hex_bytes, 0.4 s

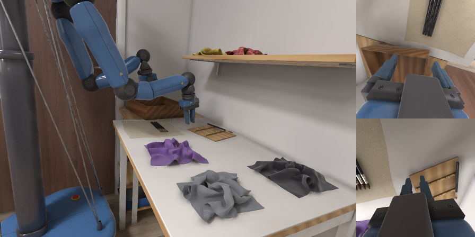R 87 286 1065, 15 98 12, 82 -19 53, 24. L -140 188 1193, 23 97 11, -88 26 -41, 94. Base. Camera 336, 2 25 97, 100 -8 0

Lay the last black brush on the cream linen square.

5E4B9E8CA6B082E719BF4800800800800800800000800800800
